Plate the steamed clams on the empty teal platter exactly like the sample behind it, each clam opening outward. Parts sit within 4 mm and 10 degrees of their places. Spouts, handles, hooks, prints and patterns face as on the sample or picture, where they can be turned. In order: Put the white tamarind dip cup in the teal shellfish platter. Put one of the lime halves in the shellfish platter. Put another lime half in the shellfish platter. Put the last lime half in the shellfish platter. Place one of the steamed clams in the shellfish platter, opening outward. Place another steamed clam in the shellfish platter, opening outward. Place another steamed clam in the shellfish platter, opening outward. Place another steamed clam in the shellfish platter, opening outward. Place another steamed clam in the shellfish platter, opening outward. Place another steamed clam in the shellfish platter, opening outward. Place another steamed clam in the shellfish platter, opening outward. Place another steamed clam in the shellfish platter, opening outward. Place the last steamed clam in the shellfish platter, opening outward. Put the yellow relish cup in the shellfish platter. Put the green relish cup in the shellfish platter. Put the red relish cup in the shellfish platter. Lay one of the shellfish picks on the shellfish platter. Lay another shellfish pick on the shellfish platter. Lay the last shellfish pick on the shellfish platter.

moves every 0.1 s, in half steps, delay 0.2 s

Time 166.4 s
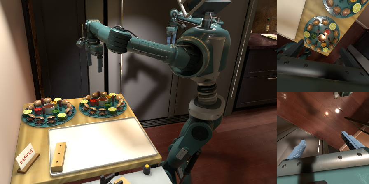C525 R567607683501600500458500409110e639567674 L450608547500600500443500582110e486555481

done
